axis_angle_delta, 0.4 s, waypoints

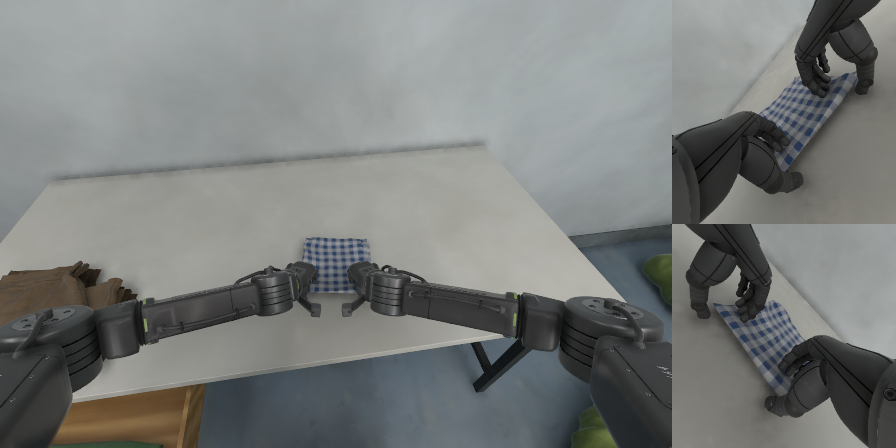R 535 -50 817, 13 4 -99, 95 29 13, 37, tips 12 14 105, 18 64 105, 3 64 105, -10 65 102, -23 67 92. L 533 67 817, 12 -4 -99, -95 29 -13, 38, tips 12 -14 104, 18 -65 106, 3 -65 105, -11 -65 102, -23 -67 92. Base. Head 0 46. Camera 135 0 1453, 70 0 -72, 0 -100 0

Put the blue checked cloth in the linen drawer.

right position: 0.3 0.1 -0.1; rotation: -0.24 0.97 0.00 2.1; gripper: 3.1; thumb: 0.0 0.4 0.0; index: 0.0 -0.3 0.0; middle: 0.0 -0.1 0.0; ring: 0.0 -0.7 0.0; little: 0.0 -0.7 0.0
left position: 0.3 -0.1 -0.1; rotation: 0.23 0.97 0.00 2.1; gripper: 3.2; thumb: 0.0 -0.4 0.0; index: 0.0 0.3 0.0; middle: 0.0 0.2 0.0; ring: 0.0 0.7 0.0; little: 0.0 0.7 0.0
base: 0.0 0.0 0.0
